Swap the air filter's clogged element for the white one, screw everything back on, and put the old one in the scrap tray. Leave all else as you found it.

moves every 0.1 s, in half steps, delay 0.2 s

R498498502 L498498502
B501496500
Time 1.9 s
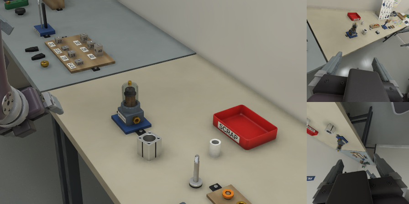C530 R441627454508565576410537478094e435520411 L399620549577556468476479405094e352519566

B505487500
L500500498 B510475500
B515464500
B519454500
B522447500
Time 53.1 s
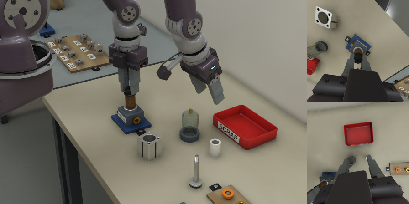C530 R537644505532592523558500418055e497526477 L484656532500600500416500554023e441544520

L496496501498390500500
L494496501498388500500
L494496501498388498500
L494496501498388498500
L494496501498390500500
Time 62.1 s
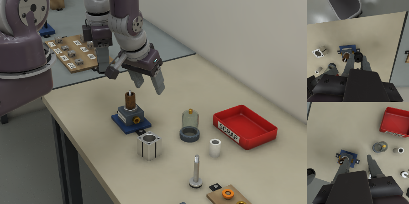C530 R498647524523592533584499445055e477526494 L464642542501600499478501598023e430526527

R468500514500490500500 L473498513
R485498505 L487498505500498500500
R496498501
hold
hold
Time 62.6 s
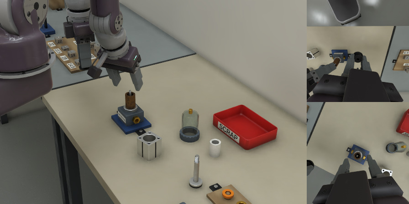C530 R485648529518592535590499457055e469527498 L453642547500600500470500595023e425523531

hold
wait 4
L498500498
hold
hold
L500498498
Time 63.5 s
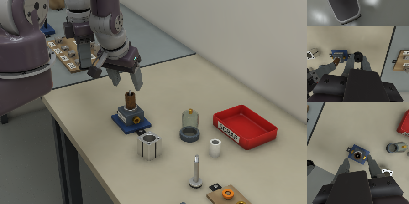C530 R485649529518592535590499457055e469527498 L453643547500600500470500595023e425523531

hold
R498500500500500500497
R500506500500500500497
R502514502500500500496
R503528507
R502540509500500500496
R504546511
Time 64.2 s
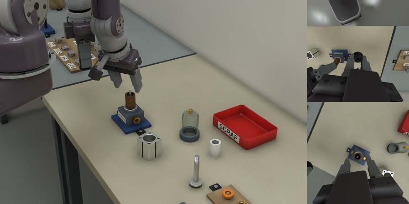C530 R486651530517592535590499457050e470529499 L454643547500600500470500595023e425523531

R504544511
R502532509
R501518504
hold
R498500498
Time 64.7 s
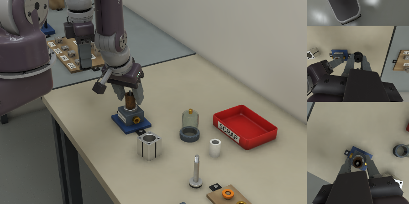C530 R487662533517592535590500457046e472540503 L454643547500600500470500595023e425523531

R498498498502500500477
hold
R498498500
hold
hold
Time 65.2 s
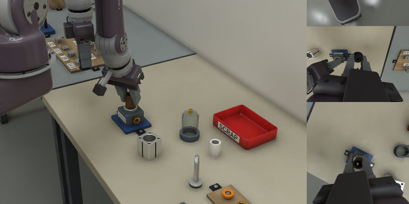C530 R487663533517592536590500457027e472541503 L454643547500600500470500595023e425523531

R498500498500500500495
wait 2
R498488498
R498476498
R498456500
R498440500
R498432500
R500434500
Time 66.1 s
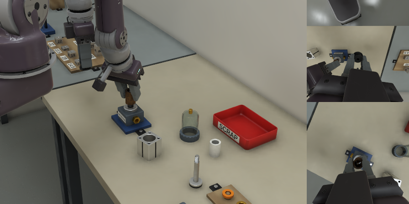C530 R487658533517592536590500457027e471536502 L454643547500600500470501595023e425523531

R508450502
R520470504498504500500
R541496511500508500500
R559516519500512500500
R579530523500516500500
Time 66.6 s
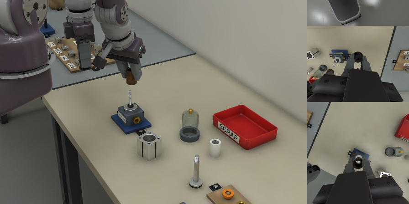C530 R489644534518592535590500456027e470523497 L453643547500600500470500595023e425523531

R593534526500516498500
R597536526500516498500
R599536527502516498500
R593538526502514498500
R585546522502512498500
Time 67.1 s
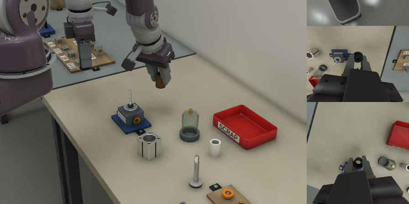C530 R511652541522592532583500444027e481535498 L454643547500600500470500595023e425523531

R562560515500508498500
R533574507500504498500e513594497 Le504502503
R512570501
R500554498
R498534500
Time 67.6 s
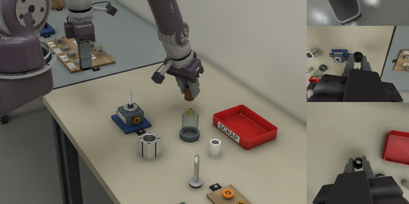C530 R530667546525592530578500437027e490556498 L454643547500600500470500595023e425523531

R498522500
hold
hold
hold
R496500499500500500519
